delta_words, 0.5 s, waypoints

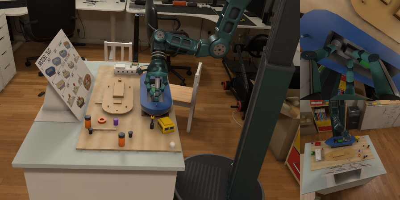R 63 637 1147, 0 100 -7, -3 7 100, 39, tips 0 -52 153, 14 8 153, -13 8 153. Base. Camera 716, 3 51 86, 100 -6 0

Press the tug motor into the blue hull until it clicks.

R down 20 away 1 close 2t500500500i498499499m501499500 B500500500
